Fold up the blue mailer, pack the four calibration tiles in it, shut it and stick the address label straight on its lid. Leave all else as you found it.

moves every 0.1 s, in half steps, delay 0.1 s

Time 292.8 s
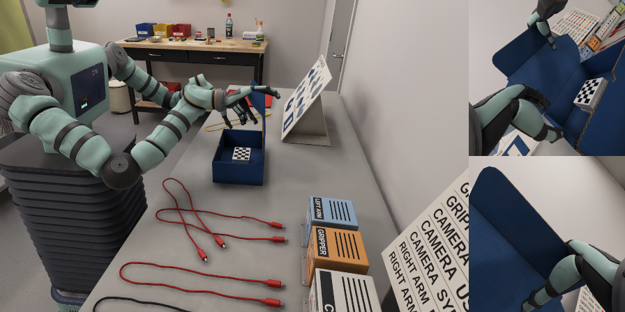C530 R527574449582556491556417494081t512489603i517589604m504590605e437595399 L507606494540588476424547546046t512489605i518430605m503431606e433612568

R497524495500500484500 Lt502515499
R493538492497500475500 Lt502516499
R492546494497500472500e474530487
R495544493497500472500e478526492 Lt501517499
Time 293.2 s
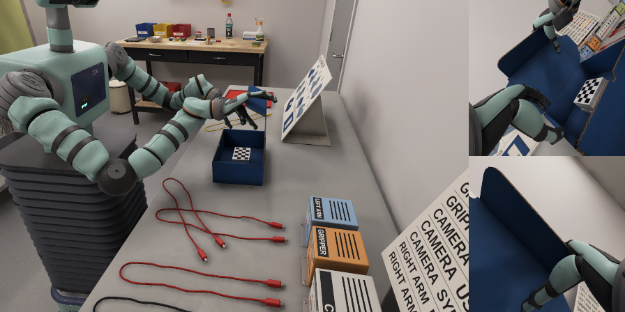C530 R526579449588546490546411495081t512489603i517589604m504590605e434599397 L507606494540588476425547546046t513489604i518430605m503431606e433612568

R504538495497500472500e484520500
R508530496499500476500 L500506497t501519498i500498500m500497499
R510522498498498483500 L498490499t502520498m500497500
R505510491500498497500 L502476507493496502500t502523497i500495500m500494500
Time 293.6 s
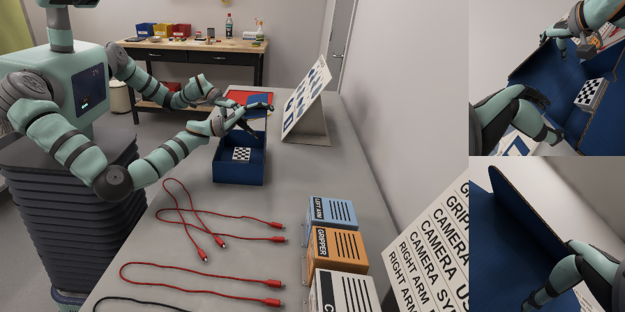C530 R527585448595530489529404497081t512489603i517589604m504590605e430603397 L507606494540588476424547546051t512493604i518429605m503429605e433612568

R492484468504500524500 L509472530477482512500t503522495i500490500m500490500
R485460445507502549500i500497501e498472455 L515474548465468521500t500506500i500486500m500486500
R487446430506500559500e509448448 L516478554460464524500t499499501m500486500
R495448427510496557500e513438452 L517480555459464526500t498495502i500492498
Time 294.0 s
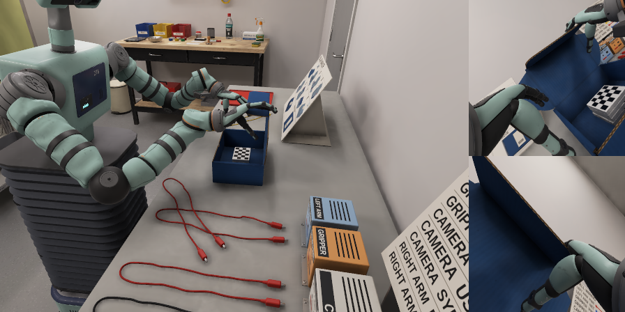C530 R526581440585551490551414494081t512489603i518589604m504590605e430601392 L510601501535587465413544524081t514515601i518416606m503417606e433612568

R502458440524492550500e513446464 L522480549459464526500
R505470455536490542500e510456475 L530482539457464525500
R506480467544488538500 L537484527453466516500
R507486472549488535500 L542486511451466507500i500497499
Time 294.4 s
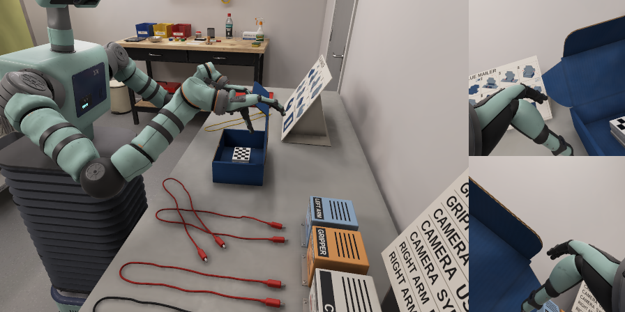C530 R526575429563578508578439484081t512489603i518589604m504590605e432590383 L516597510531578446405528487081t513511603i518414605m503410606e431614565

R508494478550488533500 L549488496449468500500
R509502482553490530500 L554488484448468497500
R510514488554494523500 L554490477448468497500
R509526495557498515500 L551492475450472498500e508506439
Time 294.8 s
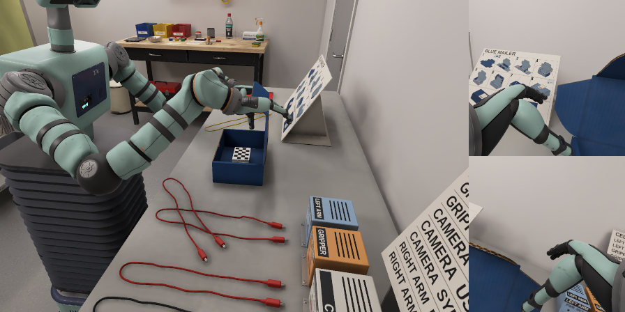C530 R528575425541580544591468472081t512489603i518589604m504590605e433585381 L528594508544554428411515456081t513511603i518412605m503410605e431618554

R509540505559502506500 L543492473456484498500e512496469
R508552512560506502500 L532492469466502498500e519486492
R507558516560508499500 L525492466483530499500
R506558518555508498500 L518492465496548499500
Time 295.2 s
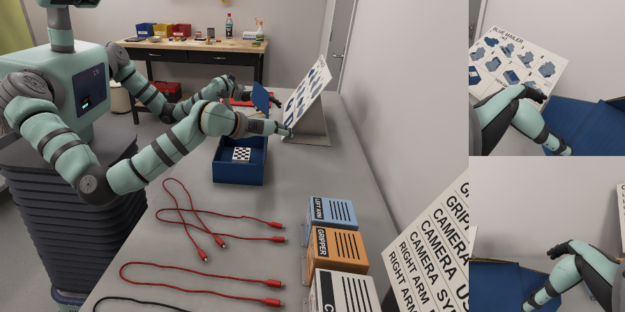C530 R530584427539555574591488461081t512489603i518589604m504590605e429594383 L537592501547531418413500450081t513511603i518412605m503410605e434617546

R506546515541506500500 L509494479500542500500
R504530511527504499500 L502494488501528498500
R499514507514502498500 L498494493500516497500
R496500502506500499500
